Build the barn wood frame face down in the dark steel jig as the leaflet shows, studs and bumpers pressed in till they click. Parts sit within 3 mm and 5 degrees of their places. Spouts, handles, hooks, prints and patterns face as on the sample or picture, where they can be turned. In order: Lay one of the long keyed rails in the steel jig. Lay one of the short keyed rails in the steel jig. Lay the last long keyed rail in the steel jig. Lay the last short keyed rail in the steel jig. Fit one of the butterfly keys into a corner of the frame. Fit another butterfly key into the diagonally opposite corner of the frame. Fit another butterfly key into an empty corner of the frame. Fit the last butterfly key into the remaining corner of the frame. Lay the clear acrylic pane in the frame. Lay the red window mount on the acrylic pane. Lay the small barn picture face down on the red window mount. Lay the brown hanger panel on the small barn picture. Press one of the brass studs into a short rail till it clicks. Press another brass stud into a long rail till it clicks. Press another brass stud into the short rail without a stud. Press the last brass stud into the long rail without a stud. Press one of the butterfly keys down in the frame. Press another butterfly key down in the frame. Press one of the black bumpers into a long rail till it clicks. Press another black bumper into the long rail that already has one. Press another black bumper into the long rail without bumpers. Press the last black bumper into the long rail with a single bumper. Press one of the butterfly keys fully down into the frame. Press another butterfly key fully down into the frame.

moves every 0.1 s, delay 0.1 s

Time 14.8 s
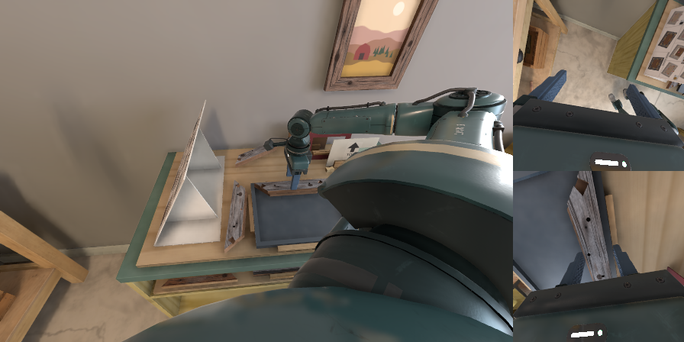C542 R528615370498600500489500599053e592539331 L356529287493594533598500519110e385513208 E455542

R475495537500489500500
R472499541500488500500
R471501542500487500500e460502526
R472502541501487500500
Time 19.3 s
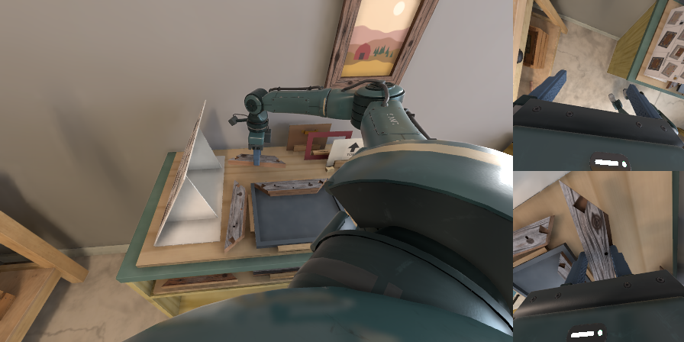C542 R500610388499600500517500599041e563542349 L356529287493594533598500519110e385513208 E455542

R504499464499530500500
R504500464499530500500
R504500464499531500500
R504500464500531500500
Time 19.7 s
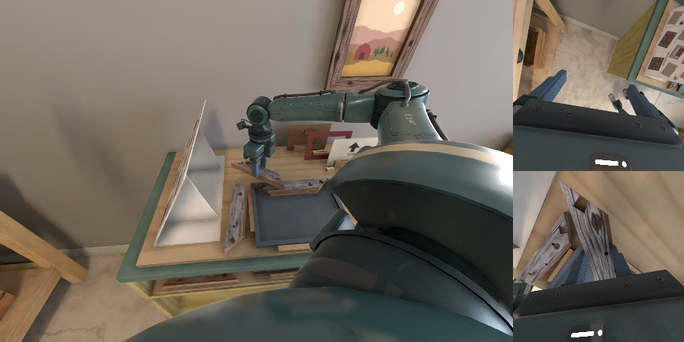C542 R502610372498600500558501581041e571540345 L356529287493594533598500519110e385513208 E455542

R504499464500531500500
R504499465499530500500
R504500464499530500500
R504501464500530500500
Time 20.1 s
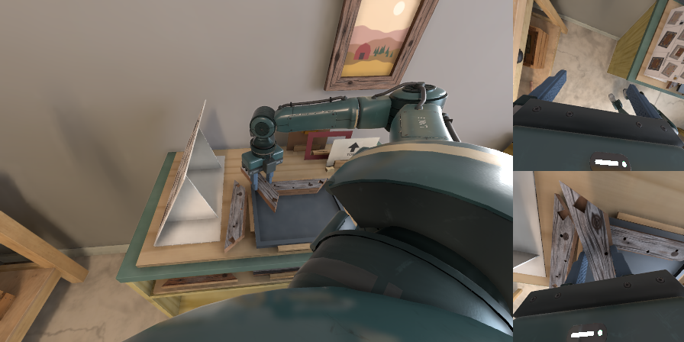C542 R504610357499600500589501546041e577541342 L356529287493594533598500519110e385513208 E455542

R503502468500527500500
R503504474499522500500
R502507484499514500500
R501509494
